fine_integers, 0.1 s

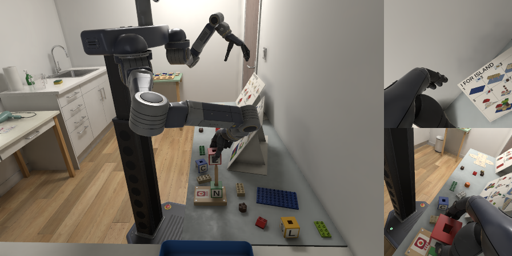R 359 -195 224, -35 -12 -93, -32 95 0, 42, tips 15 18 124, 24 76 125, 7 76 125, -10 43 56, -22 42 51. L 354 401 482, 0 0 -100, -100 0 0, 96, tips 15 12 123, 21 -106 124, 4 -106 125, -13 -107 122, -28 -104 102. Base. Camera 528 -925 688, -30 86 -42, 95 30 -6
35910,-19505,22449,4503,-27256,903,4242,1503,1828,12429,2385,7579,12529,665,7560,12537,-990,4290,5621,-2184,4159,5111,35438,40097,48177,22196,-22200,-14,9600,1506,1206,12306,2108,-10569,12422,400,-10623,12529,-1252,-10688,12155,-2812,-10438,10221,0,0,0

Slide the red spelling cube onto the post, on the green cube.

36296,-18300,22104,3569,-27425,630,2736,1700,4227,11834,2280,6475,12330,616,6254,12140,-1000,4313,5612,-2121,4086,5134,35450,40105,48147,22204,-22206,-7,9600,1506,1206,12306,2108,-10569,12422,400,-10623,12529,-1252,-10688,12155,-2812,-10438,10221,-3,-23,-1
